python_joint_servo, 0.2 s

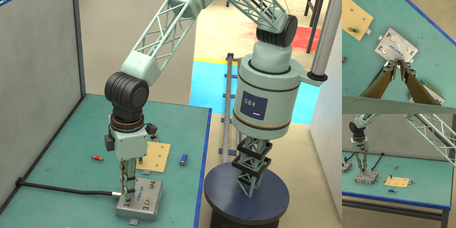R joints 0 56 71 0 53 -147, 996 -3 963, 0 0 -100, 54 84 0, 12. Torso joints 197. Base. Camera 1625 582 1771, -69 -49 -53, -60 80 5
arm.servo_j([0.003, 0.981, 1.239, -0.003, 0.923, -2.570])
arm.gripper.move(0.012)
torso.move(0.197)
base.move(0.000, 0.000, 0.000)

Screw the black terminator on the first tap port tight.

arm.servo_j([0.003, 0.981, 1.238, -0.002, 0.925, -2.205])
arm.gripper.move(0.000)
